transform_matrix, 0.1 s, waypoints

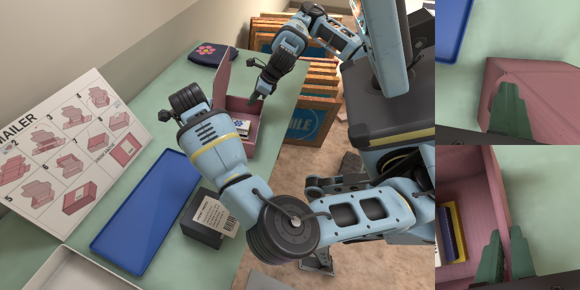R 501 -147 65, 42 1 -91, 1 -100 -1, 9. L 602 124 145, 4 -49 -87, -1 -87 49, 0. Base. Camera 423 593 641, 19 -63 -75, -96 -27 -2
right matrix: 0.908 0.010 0.419 0.501 0.007 -1.000 0.010 -0.147 0.419 -0.006 -0.908 0.065; gripper: 0.009
left matrix: 0.999 -0.010 0.043 0.602 0.013 -0.869 -0.494 0.124 0.042 0.494 -0.869 0.145; gripper: 0.000
base: 0.000 0.000 0.000

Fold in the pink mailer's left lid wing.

right matrix: 0.911 0.011 0.411 0.501 0.010 -1.000 0.006 -0.147 0.411 -0.001 -0.911 0.065; gripper: 0.007
left matrix: 0.992 -0.051 0.115 0.585 0.012 -0.873 -0.487 0.122 0.125 0.484 -0.866 0.145
